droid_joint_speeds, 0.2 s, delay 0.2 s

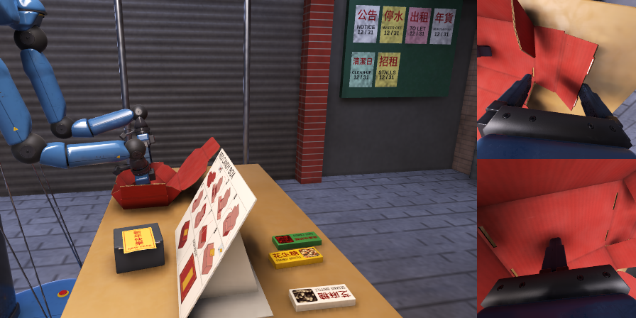R joints -13 9 82 21 -79 8, 504 -39 17, 12 38 -92, -8 92 37, 0. L joints 6 6 100 16 -99 -2, 496 203 86, 14 -25 -96, 1 97 -26, 94. Torso joints 721. Base. Camera 607 -1351 502, 19 95 -26, 98 -19 1

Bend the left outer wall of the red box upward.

[0.00, 0.00, 0.00, 0.00, 0.00, 0.00, 1.00, -0.55, 0.02, 0.34, -0.45, -0.14, 0.47, 0.00, 0.000, 0.000, 0.000, 0.00]
